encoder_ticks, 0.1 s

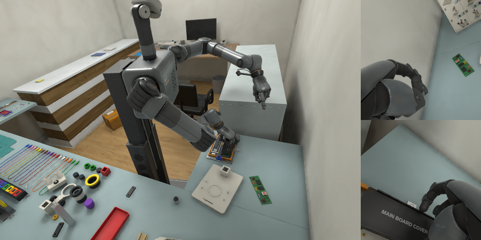R joints 48 10 -100 87 16 -91 129, 406 93 48, -2 1 -100, 92 -38 -2, 30, tips 17 15 109, 27 78 110, 6 44 66, -13 42 59. L joints 55 75 -59 115 96 -45 -22, 563 150 315, 8 -4 -100, -39 92 -7, 0, tips 35 -77 94, 30 -110 121, 6 -40 64, -13 -37 59. Torso joints 792. Base. Camera 386 -788 877, -24 78 -58, 97 20 -12
2600,2157,910,3041,2235,1018,3516,30,17,15,109,27,78,110,6,44,66,-13,42,59,2678,2900,1380,3352,3144,1539,1794,0,35,-77,94,30,-110,121,6,-40,64,-13,-37,59,792,0,0,2048

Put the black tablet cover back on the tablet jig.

2598,2153,909,3032,2236,1020,3515,16,19,36,104,25,58,103,6,44,65,-13,42,58,2677,2900,1379,3353,3144,1540,1795,0,35,-77,94,29,-110,121,6,-40,64,-13,-37,60,792,0,0,2048
